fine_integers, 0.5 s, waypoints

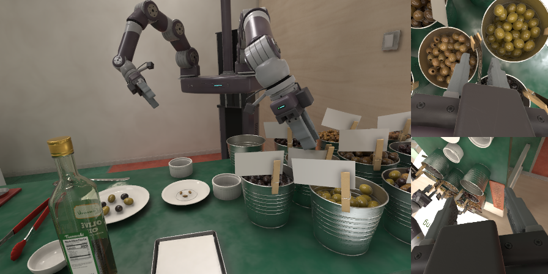R 456 -45 270, -3 73 -68, -61 -55 -57, 72. L 515 571 202, -18 45 -88, 98 6 -17, 30. Camera 1052 690 376, -75 -60 -29, -61 79 -7
45628,-4519,26992,-22285,7423,3565,7249,51506,57109,20177,-18638,-19074,-2821,3040

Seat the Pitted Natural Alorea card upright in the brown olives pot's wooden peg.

45635,-4519,26988,-22279,7424,3568,7249,51446,56784,17411,-17769,-19007,-2978,3040
